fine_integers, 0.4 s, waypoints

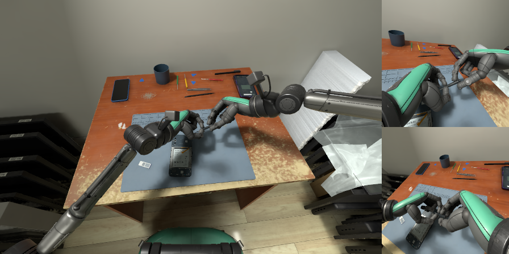R 460 -64 864, -29 66 -69, 96 21 -20, 6, tips 15 28 125, 21 50 123, 4 50 122, -9 33 67, -19 34 62. L 458 -42 832, 1 -80 -61, -100 0 -1, 0, tips 18 -36 107, 19 -53 108, 6 -44 68, -10 -41 60, -22 -41 54. Base. Head 0 44. Camera 148 0 1257, 60 0 -80, 0 -100 0
45997,-6391,86356,-15604,-17831,-4318,646,1483,2838,12469,2089,4952,12284,447,5016,12212,-883,3269,6746,-1923,3400,6200,45806,-4195,83208,16708,-16728,8348,0,1762,-3587,10655,1910,-5290,10821,637,-4368,6808,-992,-4108,5988,-2179,-4061,5422,0,0,0,25,7664

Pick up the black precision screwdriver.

45994,-6396,86356,-15605,-17828,-4320,0,1483,3338,12469,2097,4835,12203,448,4804,12008,-901,3256,6685,-1834,3420,6263,45870,-4185,83167,16737,-16730,8338,12,1719,-3784,10559,1917,-5090,10682,634,-4371,6822,-1003,-4112,5992,-2145,-4059,5429,-7,3,2,38,7662
